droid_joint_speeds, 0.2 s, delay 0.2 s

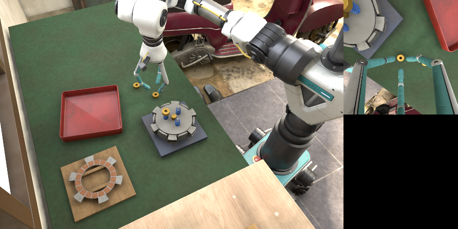R joints -11 90 50 116 -80 109 -62, 423 -405 57, 0 0 -100, 0 -100 0, 35, tips 0 -24 199, 20 12 200, -20 12 199. Torso joints 135. Camera 808 129 787, -39 -44 -81, -77 64 2

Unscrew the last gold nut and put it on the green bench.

[0.14, 0.23, 0.03, -0.13, 0.24, 0.08, 1.59, 0.80, 0.000, 0.000, 0.000, 0.000, 0.000, 0.000, 0.000, 0.000, 0.000, 0.000]
